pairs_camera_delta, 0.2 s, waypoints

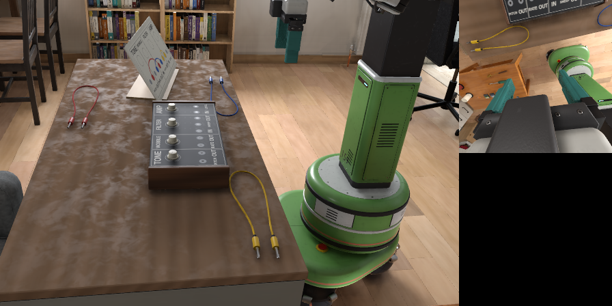R 132 -241 1081, -6 86 50, -12 -51 85, 94. Base. Camera 655, 6 -86 -50

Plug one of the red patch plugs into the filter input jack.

position x=-3 y=+36 z=+21 | base forward=+0 left=+0 turn_left=+0.0
